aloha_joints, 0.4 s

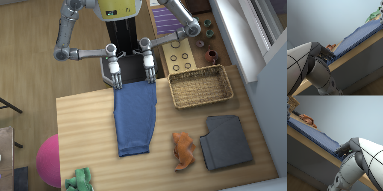R joints 20 36 -83 116 -50 -85 97, 464 -83 -18, 58 0 -81, 81 0 58, 104, tips 9 -10 133, 25 109 136, 7 111 136, -11 113 131. L joints 23 43 -88 119 -49 -85 103, 462 124 -19, 58 0 -82, -82 0 -58, 104, tips 9 10 133, 25 -112 135, 7 -112 135, -11 -113 132. Torso joints 713. Base. Camera 1225 4 1534, -38 4 -92, 18 98 -4
[0.399, 0.751, -1.529, 2.079, -0.853, -1.490, 1.789, 1.00, 0.009, 0.010, 0.133, 0.025, -0.112, 0.135, 0.007, -0.112, 0.135, -0.011, -0.113, 0.132, 0.348, 0.621, -1.457, 2.029, -0.876, -1.486, 1.688, 1.00, 0.009, -0.010, 0.133, 0.025, 0.109, 0.136, 0.007, 0.111, 0.136, -0.011, 0.113, 0.131, 0.713, 0.000, 0.000, 0.000]

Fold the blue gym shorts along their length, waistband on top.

[0.416, 0.755, -1.508, 2.098, -0.804, -1.486, 1.765, 0.93, 0.009, 0.010, 0.133, 0.025, -0.104, 0.137, 0.007, -0.103, 0.136, -0.011, -0.113, 0.132, 0.364, 0.620, -1.436, 2.044, -0.822, -1.483, 1.661, 0.89, 0.009, -0.011, 0.133, 0.024, 0.098, 0.138, 0.006, 0.100, 0.137, -0.011, 0.113, 0.131, 0.713, 0.000, 0.000, 0.000]
